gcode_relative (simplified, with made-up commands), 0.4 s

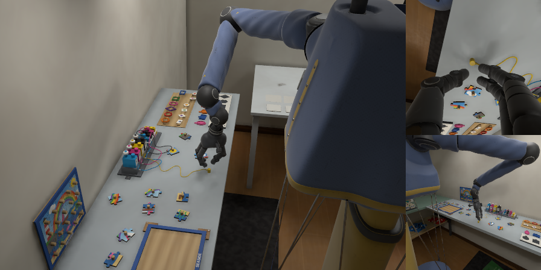R 456 -328 858, 16 -16 -98, 92 38 9, 18, tips 0 -21 177, 15 20 178, -15 19 178. Base. Camera 264 1013 1842, 14 -84 -53, -99 -17 1

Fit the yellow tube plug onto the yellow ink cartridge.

G91 G1 X-2.4 Y0.3 Z-4.4 A-0.1 B0.3 C0.0 S17.7
